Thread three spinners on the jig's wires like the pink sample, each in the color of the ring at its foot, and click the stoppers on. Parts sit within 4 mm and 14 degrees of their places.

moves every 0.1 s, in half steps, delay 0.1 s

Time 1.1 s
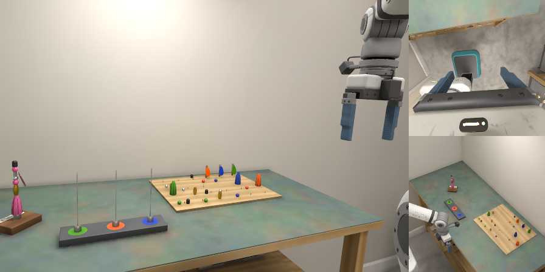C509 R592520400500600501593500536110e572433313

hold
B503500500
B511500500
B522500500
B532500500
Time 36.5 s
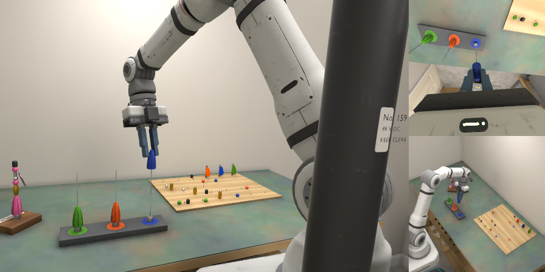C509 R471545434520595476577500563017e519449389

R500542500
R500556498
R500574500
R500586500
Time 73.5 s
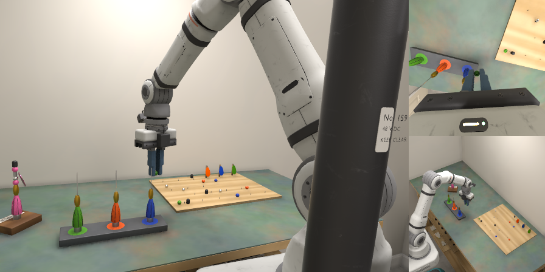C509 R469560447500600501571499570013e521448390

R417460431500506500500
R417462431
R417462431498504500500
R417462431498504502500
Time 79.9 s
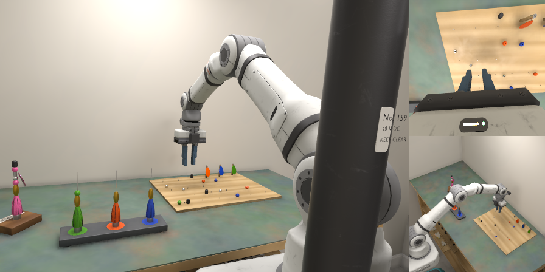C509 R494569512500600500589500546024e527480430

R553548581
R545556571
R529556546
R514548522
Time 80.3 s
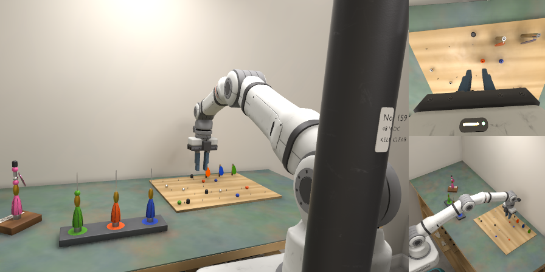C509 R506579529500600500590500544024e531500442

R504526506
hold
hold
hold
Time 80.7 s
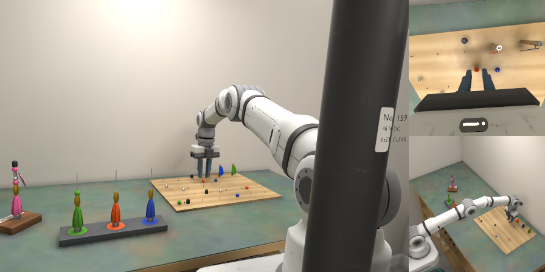C509 R508586532500600501590500544024e532507444

hold
hold
R500512500
R500522498
R500524498
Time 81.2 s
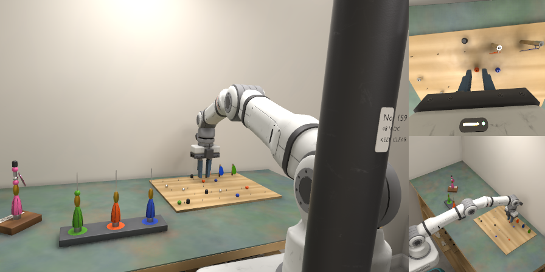C509 R508587532500600501590500544024e532507445

R500516500
R500512500
R500508500
hold
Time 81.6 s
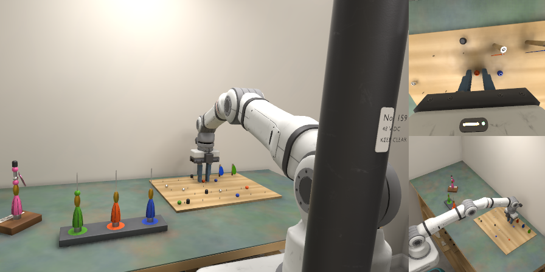C509 R508591532500600501590500544024e532509445

hold
R500500500500502500476
hold
hold
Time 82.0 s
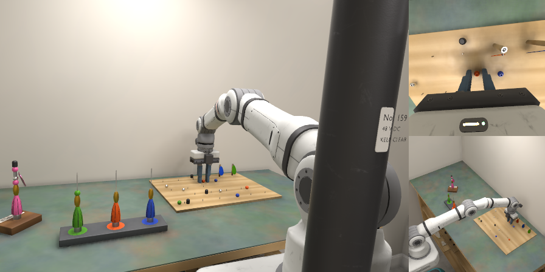C509 R507591532500600501590500543024e532509445

hold
hold
hold
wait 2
R498478494
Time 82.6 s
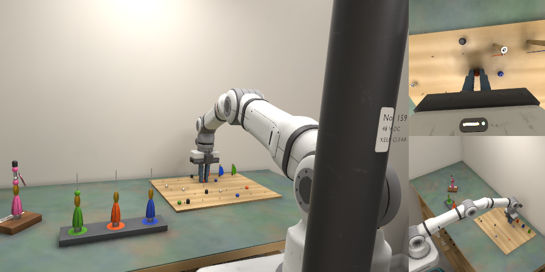C509 R507591532500600501590500543012e532509445

R494458484
R479444460
R467446436
R459450419
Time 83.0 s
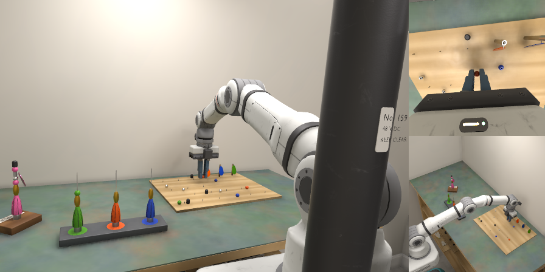C509 R506585529500600501590500543012e531500442

R457458411
R455466409
R455468409
R455466409
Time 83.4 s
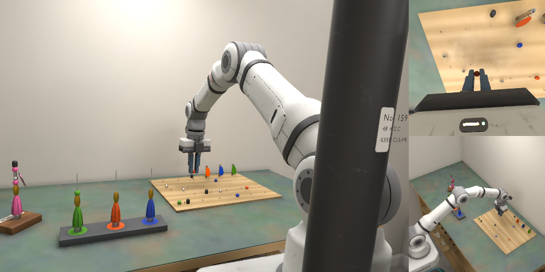C509 R496576511500600501590500543012e527480430

R455466407
R453466407
R453466409
R455466409
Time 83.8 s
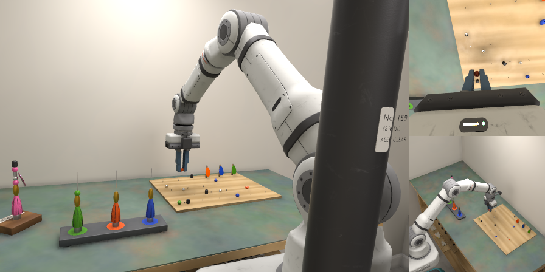C509 R486569491500600501590500543012e524466418

R455466409
R453468409
R453468409
R455466409
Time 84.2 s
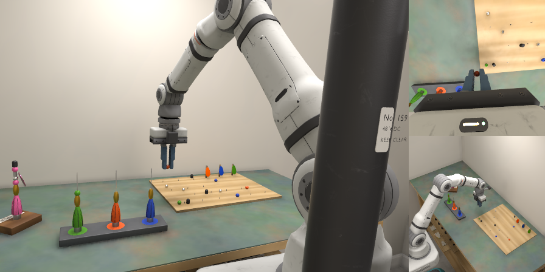C509 R476562472500600501590500543012e521456405

R455466409
R453466409
R453468409
R455468409
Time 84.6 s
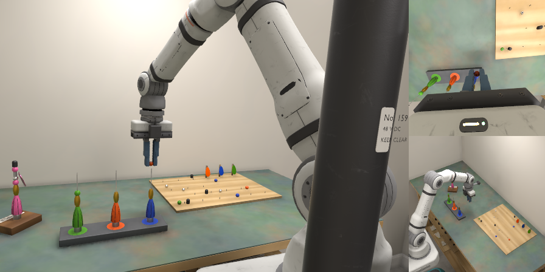C509 R466555452499600501590500543012e520449392

R455468409
R455470411
R457478417
R469498440
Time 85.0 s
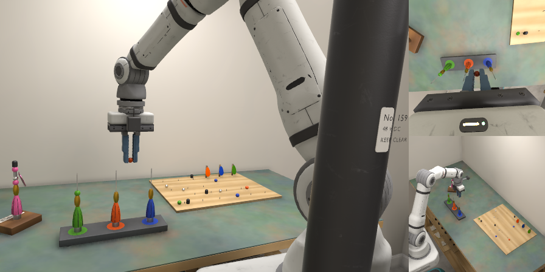C509 R456548433499600501590500543012e520445381

R484514464
R494514486
R498506496
hold
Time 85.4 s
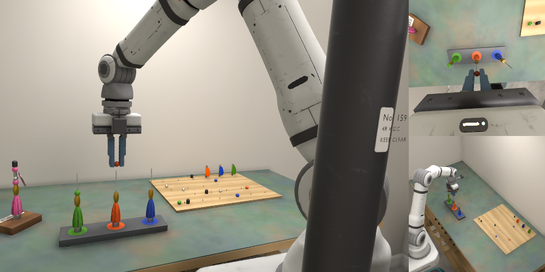C509 R451549424499600501590500543012e518445378

hold
R500506500
R500510500
R500514500
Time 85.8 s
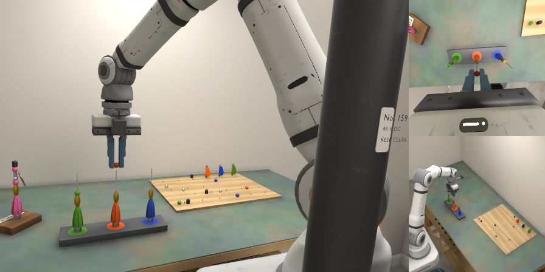C509 R451550424499600501590500543012e518445378

R500516500
R500520500
R500526500
R500540500
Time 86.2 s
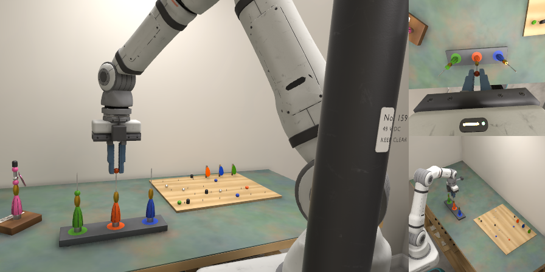C509 R451554424499600501590500543012e516446379

R500550500
R500544500
R500532500
R500518500
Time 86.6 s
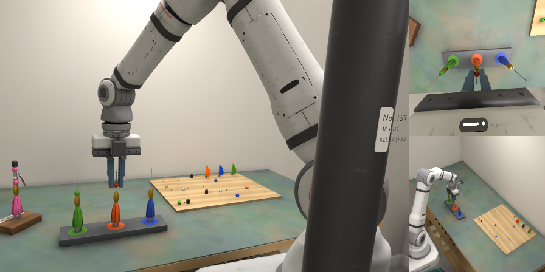C509 R451563424499600500590500543012e513448382

R500512500
R500506500
hold
hold
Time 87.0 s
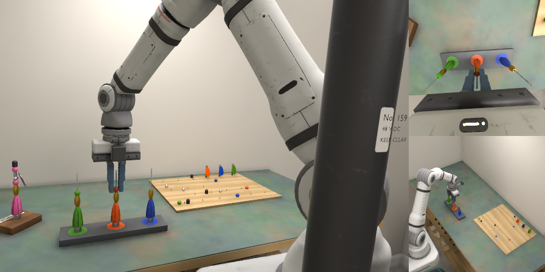C509 R451566424499600501590500543012e511449383

R500500500500498500512
hold
R500498500500500500500
hold
hold
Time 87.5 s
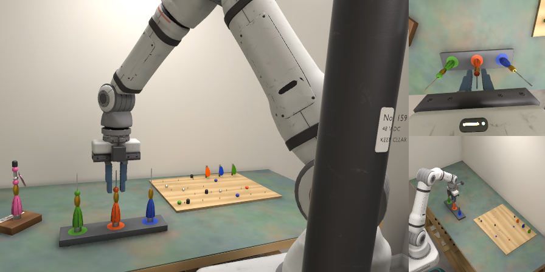C509 R451566424499600501590500544024e511450383

hold
R500478500
R500450498
R502420498
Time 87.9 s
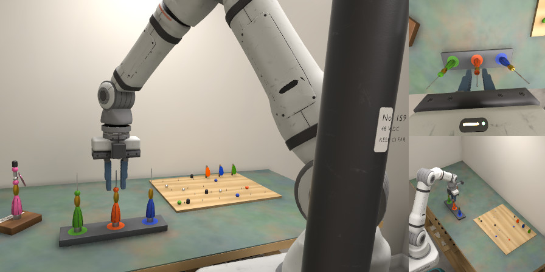C509 R451563424499600501590500544024e512449382

R502402504
R512404522
R527420544
R541460569
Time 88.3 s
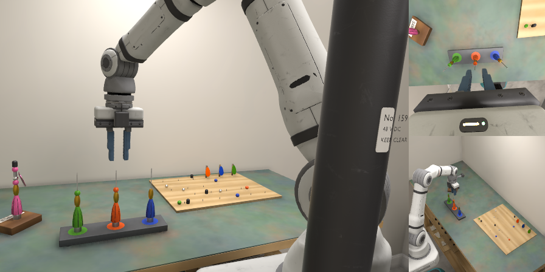C509 R453543427499600501590501544024e520444378

R551498587
R555526595
R555532593502500500500
R557534591
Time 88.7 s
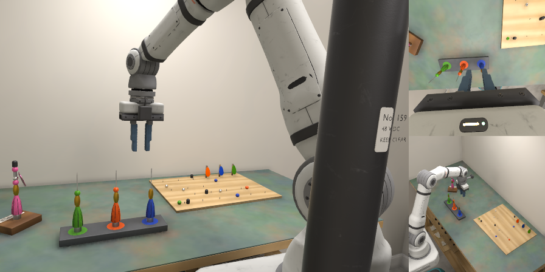C509 R464543445499600500590501544024e523445384

R555534593
R555536593502500500500
R555534593
R555534591
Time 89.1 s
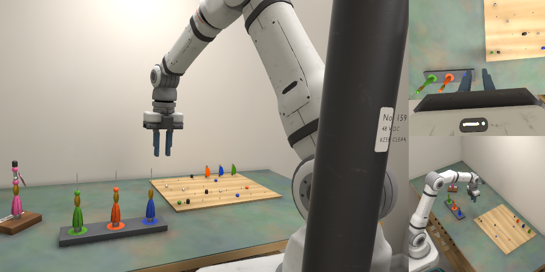C509 R476551465499600501590500544024e524449395

R555534593
R555534593502500500500
R555534593
R555534591504500502500
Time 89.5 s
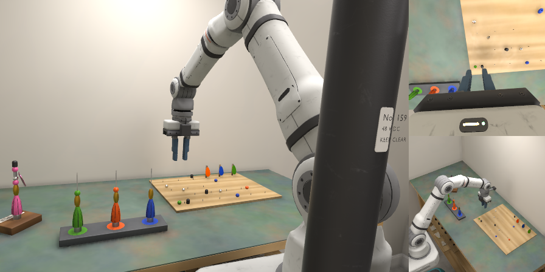C509 R488558484499600502590500544024e527456408

R555536593
R555534593
R555534593
R555534591
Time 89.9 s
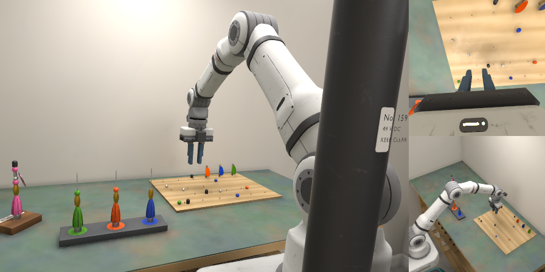C509 R500565504498600503590501544024e530467421

R555534591
R555534593
R555538593504500500500
R551546585
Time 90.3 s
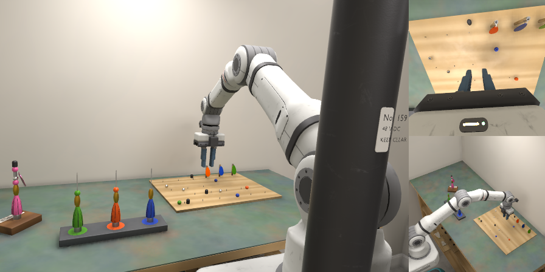C509 R512573524498600503590500544024e535483435

R545552573
R529554550
R514548524
R504526506
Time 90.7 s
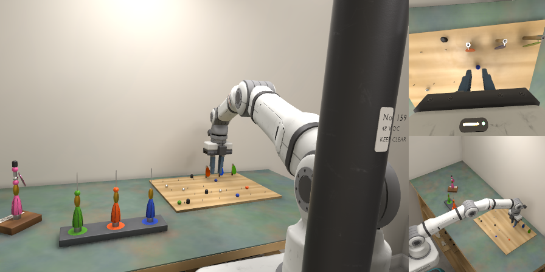C509 R520584537498600504590500544024e539503445

R500508502
R500500500
hold
R500500500
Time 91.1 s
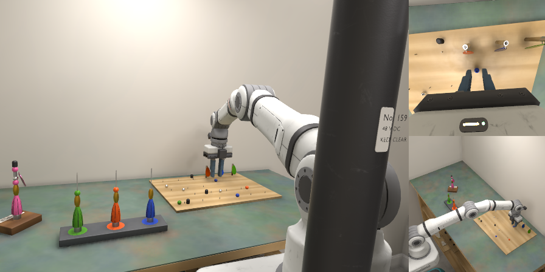C509 R520586537498600504590500544024e539506446

R500510500
R500520498
R500522498
R500518500
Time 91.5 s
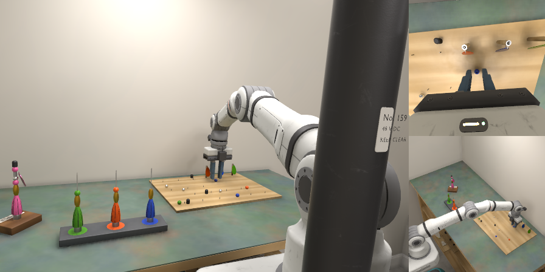C509 R520589537498600504590500544024e539507446

R500512500
R500508500
hold
hold
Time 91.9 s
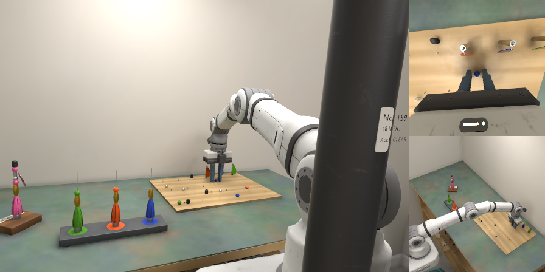C509 R520591537498600504590500544024e539508447

R500498500500500500476
hold
hold
hold
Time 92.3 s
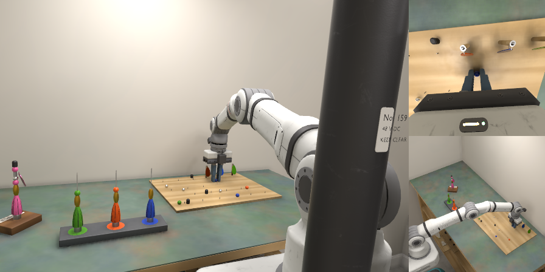C509 R520591537498600504590500544013e539509447

hold
hold
R498478494
R494458484
R481442458
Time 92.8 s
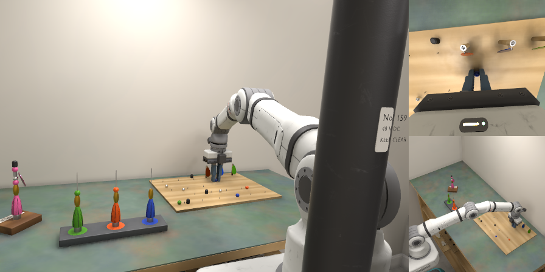C509 R520590537498600504590500544012e539507446

R469444430
R459448413
R459456405
R457462405
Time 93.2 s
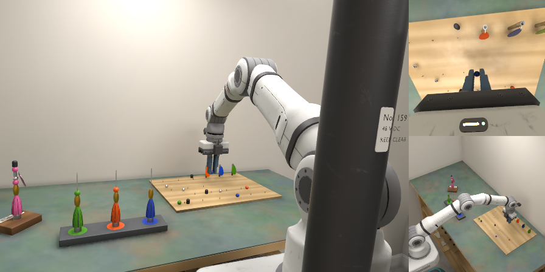C509 R514579524498600505590499544012e536486437

R457464405
R457464403
R457464403
R457462403
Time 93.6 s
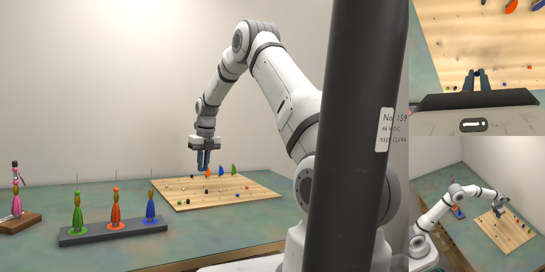C509 R505571504498600505590499544012e533468424

R457462405
R457464405
R455464405
R455464405
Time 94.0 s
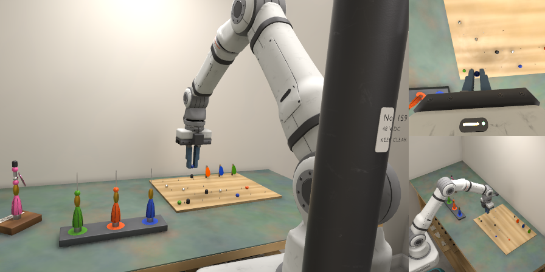C509 R495563484498600505590499544012e530456409

R457464405
R457464405
R457464405
R457464405
